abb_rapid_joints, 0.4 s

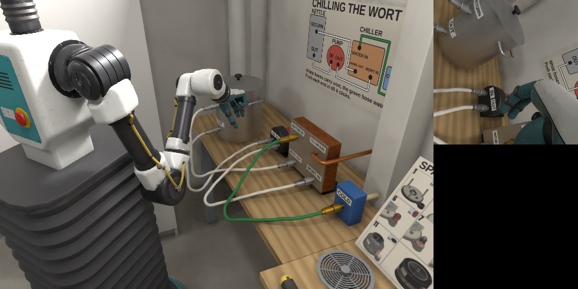R joints 6 11 135 3 -91 -14, 432 -291 263, 21 -30 -93, 96 24 14, 50, tips 15 14 124, 23 79 125, 6 80 125, -10 40 66, -21 39 60. Torso joints 405. Base. Camera -411 -723 726, 73 45 -51, 50 -87 -5
MoveAbsJ [5.8,11.4,134.5,2.7,-91.3,-13.9], vmax, fine, tool0;
g_MoveTo 50.3;
Set_thumb [15.2,14.1,124.3];
Set_index [23.4,79.4,125.1];
Set_middle [6.5,79.5,125.1];
Set_ring [-10.3,40.2,66.4];
Set_little [-21.0,38.8,59.9];
Set_torso [405.0];
Set_base [0.0,0.0,0.0];

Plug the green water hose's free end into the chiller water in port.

MoveAbsJ [6.1,11.0,134.3,2.3,-91.5,-14.6], vmax, fine, tool0;
g_MoveTo 50.1;
Set_thumb [15.2,14.0,124.3];
Set_ring [-10.4,40.2,65.5];
Set_little [-20.7,38.7,60.0];
Set_base [-0.1,0.0,0.0];
